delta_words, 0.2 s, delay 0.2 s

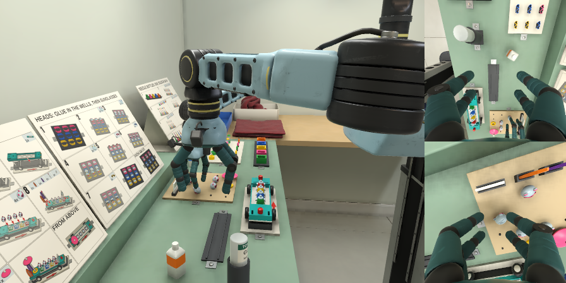R -62 391 907, -2 100 0, 39 0 92, 36, tips 19 -26 131, 19 26 131, -19 26 131, -19 -26 131. L -17 249 565, 0 100 0, -99 0 14, 69, tips 19 43 131, 19 -43 131, -19 -43 131, -19 43 131. Base. Camera 450, 0 28 96, 100 1 0

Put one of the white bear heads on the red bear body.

R left 7 down 1 away 1 ccw 20 open 1t500500500i500501500m500500500r500500500 L right 0 tipaway 0 open 1i500500500m500500500r500500500 B500500500
